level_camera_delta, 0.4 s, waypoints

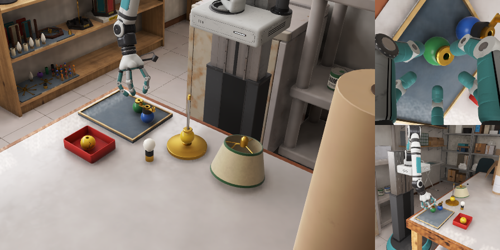R -172 916 1559, 20 88 -44, -75 -15 -65, 63, tips 0 -40 146, 38 -12 147, 23 32 146, -23 32 146, -38 -12 147. Base. Camera 1005, 2 57 82, 100 -4 0

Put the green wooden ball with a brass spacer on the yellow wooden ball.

R511549476500500500501t500501500i500500500m500500500r500500500l500500500 B500500500
